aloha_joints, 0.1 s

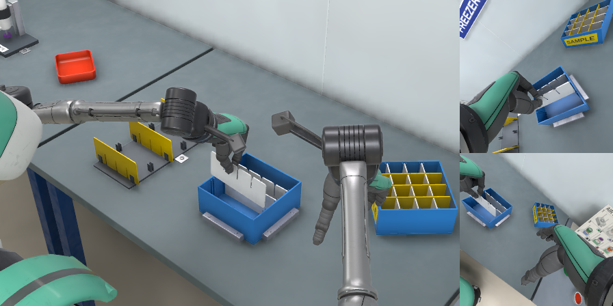R joints 95 70 -69 107 -94 78 -150, 521 -263 1026, -15 11 -98, 98 18 -13, 96, tips 15 -12 123, 21 106 124, 4 106 125, -13 107 122, -28 104 102. L joints 82 21 -71 95 34 -91 67, 588 10 937, 8 6 -99, -99 -6 -9, 0, tips 15 -42 124, 16 -54 126, 7 -45 63, -10 -43 56, -22 -42 50. Torso joints 214. Base. Camera -129 -658 1739, 57 54 -62, 67 -74 -2
[1.432, 0.361, -1.244, 1.657, 0.589, -1.596, 1.170, 0.00, 0.015, -0.042, 0.124, 0.016, -0.054, 0.126, 0.007, -0.045, 0.063, -0.010, -0.043, 0.056, -0.022, -0.042, 0.050, 1.660, 1.214, -1.198, 1.863, -1.636, 1.353, -2.622, 1.00, 0.015, -0.012, 0.123, 0.021, 0.106, 0.124, 0.004, 0.106, 0.125, -0.013, 0.107, 0.122, -0.028, 0.104, 0.102, 0.214, 0.000, 0.000, 0.000]

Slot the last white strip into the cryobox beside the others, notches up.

[1.421, 0.364, -1.250, 1.656, 0.580, -1.583, 1.171, 0.00, 0.016, -0.050, 0.121, 0.018, -0.045, 0.122, 0.007, -0.045, 0.063, -0.010, -0.043, 0.056, -0.021, -0.042, 0.050, 1.660, 1.213, -1.198, 1.863, -1.636, 1.353, -2.622, 1.00, 0.015, -0.012, 0.123, 0.021, 0.106, 0.124, 0.004, 0.106, 0.125, -0.013, 0.107, 0.122, -0.028, 0.104, 0.102, 0.214, 0.000, 0.000, 0.000]
